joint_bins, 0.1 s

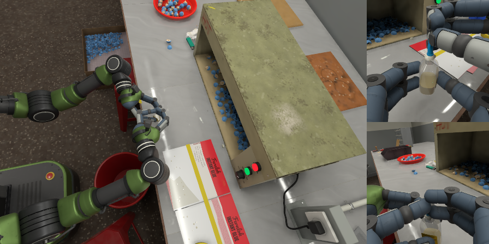R joints -9 58 48 84 -93 21, 802 116 148, 49 86 -14, 87 -50 0, 0, tips 0 -5 128, 12 5 130, -12 8 131. L joints 9 45 71 80 -99 36, 795 115 95, 68 -66 -31, -70 -72 1, 16, tips 0 17 144, 12 -16 146, -12 -15 146. Torso joints 297. Camera 745 -229 793, 19 38 -90, 96 -25 10

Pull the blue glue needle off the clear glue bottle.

128 128 128 128 128 128 0 128 128 128 128 128 128 128 128 128 128 128 128 128 128 128 1 128 128 128 128 128 128 128 128 128 128
